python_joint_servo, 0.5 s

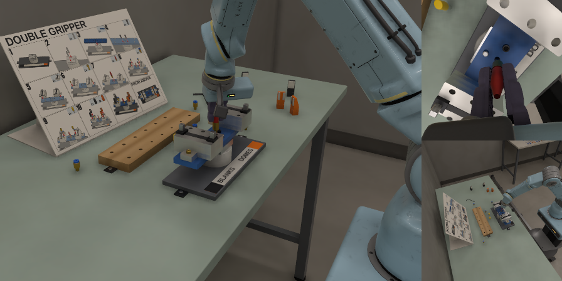R joints -4 38 -34 113 29 27 -15, 534 -202 124, 20 -19 -96, -70 -71 0, 12. Torso joints 576. Base. Camera 94 651 549, 41 -79 -45, -88 -47 2
arm.servo_j([-0.074, 0.655, -0.591, 1.973, 0.514, 0.468, -0.268])
arm.gripper.move(0.012)
torso.move(0.576)
base.move(0.000, 0.000, 0.000)

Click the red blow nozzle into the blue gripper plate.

arm.servo_j([-0.047, 0.674, -0.561, 1.967, 0.533, 0.446, -0.284])
arm.gripper.move(0.000)
